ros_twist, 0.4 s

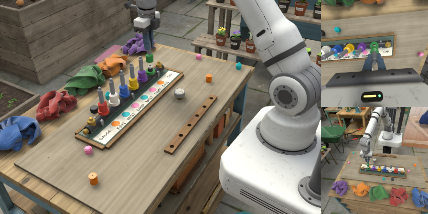R 661 -113 182, 0 0 -100, 12 -99 0, 14. Base. Camera -104 746 752, 51 -61 -61, -78 -62 -4

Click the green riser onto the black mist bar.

twist: {linear: {x: 0.000, y: 0.001, z: -0.028}, angular: {x: 0.00, y: 0.00, z: 0.00}}
gripper: {position: 0.000}
cmd_vel: {linear: {x: 0.000, y: 0.000}, angular: {z: 0.000}}
